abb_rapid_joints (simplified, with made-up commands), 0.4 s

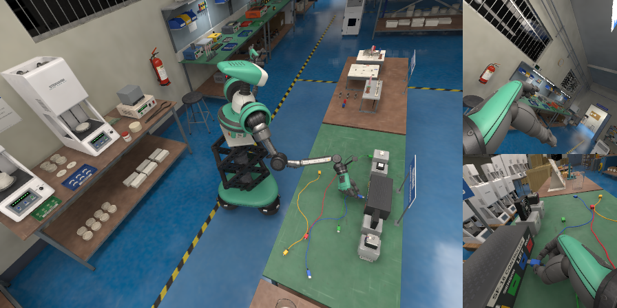R joints 24 31 27 81 -27 -78 125, 457 -727 36, 50 -53 -69, -74 -67 -3, 0, tips 15 38 123, 16 61 125, 7 45 62, -10 43 56, -22 42 51. L joints 38 24 20 141 -53 -85 83, 382 528 465, 70 71 -7, 64 -66 -39, 96, tips 15 12 123, 21 -106 124, 4 -106 125, -13 -107 122, -28 -104 102. Torso joints 151. Base. Camera -220 -1324 1170, 7 73 -68, 95 -26 -18
T_ROB_R: MoveAbsJ [24.3,30.8,26.8,81.3,-27.1,-78.3,125.1], v10, fine, tool0;
T_ROB_R: g_MoveTo 0.3;
T_ROB_R: Set_thumb [15.2,37.5,122.8];
T_ROB_R: Set_index [15.6,60.5,124.8];
T_ROB_R: Set_middle [6.9,45.1,62.3];
T_ROB_R: Set_ring [-9.8,42.6,55.7];
T_ROB_R: Set_little [-21.8,41.7,50.8];
T_ROB_L: MoveAbsJ [37.9,23.6,20.0,141.4,-52.7,-84.7,82.7], v10, fine, tool0;
T_ROB_L: g_MoveTo 96.0;
T_ROB_L: Set_thumb [15.0,12.0,123.1];
T_ROB_L: Set_index [21.1,-105.7,124.2];
T_ROB_L: Set_middle [3.9,-106.2,125.3];
T_ROB_L: Set_ring [-12.6,-106.9,121.5];
T_ROB_L: Set_little [-28.1,-104.4,102.2];
Set_torso [151.5];
Set_base [0.0,0.0,0.0];

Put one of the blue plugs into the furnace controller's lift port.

T_ROB_R: MoveAbsJ [26.5,31.8,25.3,78.4,-28.3,-77.6,125.3], v30, fine, tool0;
T_ROB_R: g_MoveTo 0.0;
T_ROB_R: Set_thumb [21.4,75.5,100.9];
T_ROB_R: Set_index [24.9,19.4,99.8];
T_ROB_R: Set_middle [6.9,45.1,62.2];
T_ROB_R: Set_ring [-9.8,42.8,55.4];
T_ROB_R: Set_little [-21.5,41.7,50.8];
